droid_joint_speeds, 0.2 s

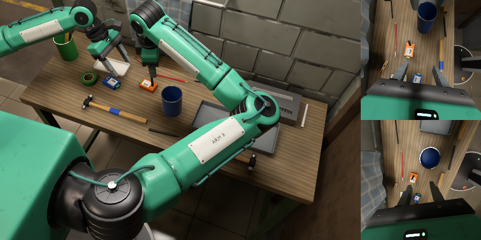R joints 76 35 -67 109 79 -104 143, 560 -128 191, 9 3 -100, -95 -28 -10, 47. L joints 66 26 -65 97 86 -83 -35, 573 3 137, -8 -46 -88, -99 17 0, 66. Torso joints 607. Base. Camera -38 -409 911, 51 16 -85, 31 -95 1

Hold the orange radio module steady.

[0.22, -0.23, -0.55, -0.33, 0.25, 0.22, 0.09, 0.60, -0.32, -0.16, 0.14, -0.42, 0.10, 0.48, -0.45, 0.40, 0.004, 0.000, 0.000, 0.00]
